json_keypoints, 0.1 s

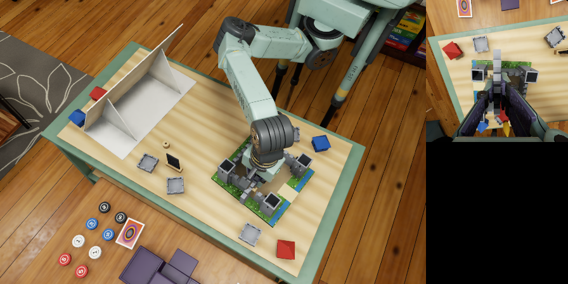R 749 109 202, 0 0 -100, -2 -100 0, 11. Base. Camera 1064 208 985, -38 -29 -88, -61 79 0
{"arm": {"points": [749.1, 109.2, 322.3, 749.1, 124.1, 202.2, 748.6, 93.1, 202.3]}, "base": [0.0, 0.0, 0.000]}

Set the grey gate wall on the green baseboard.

{"arm": {"points": [726.0, 147.6, 328.3, 726.3, 156.7, 208.2, 725.7, 136.3, 208.4]}}
